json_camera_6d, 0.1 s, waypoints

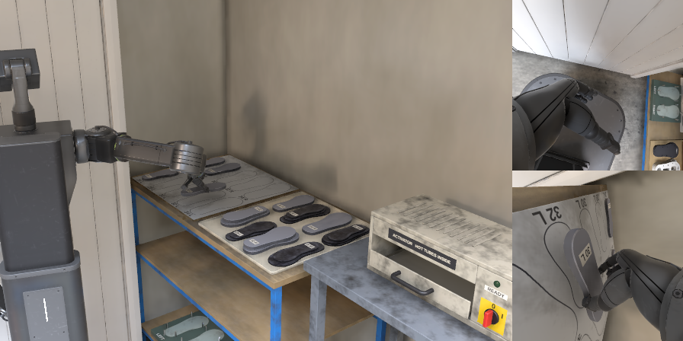R -199 66 2353, 50 61 61, -57 -30 76, 30, tips 13 11 104, 13 68 106, 6 38 53, -9 36 47, -18 35 42. L -738 567 2238, 84 36 39, 54 -56 -63, 81, tips 13 10 103, 18 -89 104, 3 -90 105, -10 -90 102, -24 -88 86. Base. Camera 1804, 0 -93 -36
{"right": {"position": [-0.199, 0.066, 2.353], "rotation": [-0.648, 0.735, -0.200, -0.573, -0.298, 0.764], "gripper": 0.030, "thumb": [0.013, 0.011, 0.104], "index": [0.013, 0.068, 0.106], "middle": [0.006, 0.038, 0.053], "ring": [-0.009, 0.036, 0.047], "little": [-0.018, 0.035, 0.042]}, "left": {"position": [-0.738, 0.567, 2.238], "rotation": [0.010, -0.744, 0.668, 0.536, -0.560, -0.632], "gripper": 0.081, "thumb": [0.013, 0.010, 0.103], "index": [0.018, -0.089, 0.104], "middle": [0.003, -0.090, 0.105], "ring": [-0.010, -0.090, 0.102], "little": [-0.024, -0.088, 0.086]}, "base": [0.000, 0.000, 0.000]}

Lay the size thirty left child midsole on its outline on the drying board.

{"right": {"position": [-0.198, 0.066, 2.353], "rotation": [-0.649, 0.734, -0.201, -0.574, -0.298, 0.763], "gripper": 0.016, "thumb": [0.015, 0.023, 0.103], "index": [0.014, 0.056, 0.104], "middle": [0.006, 0.038, 0.053], "ring": [-0.009, 0.036, 0.047], "little": [-0.018, 0.035, 0.042]}, "left": {"position": [-0.738, 0.567, 2.239], "rotation": [0.008, -0.746, 0.666, 0.532, -0.561, -0.634], "gripper": 0.081, "thumb": [0.013, 0.010, 0.103], "index": [0.018, -0.089, 0.104], "middle": [0.003, -0.090, 0.105], "ring": [-0.011, -0.090, 0.102], "little": [-0.024, -0.088, 0.086]}, "base": [-0.005, 0.005, 0.021]}
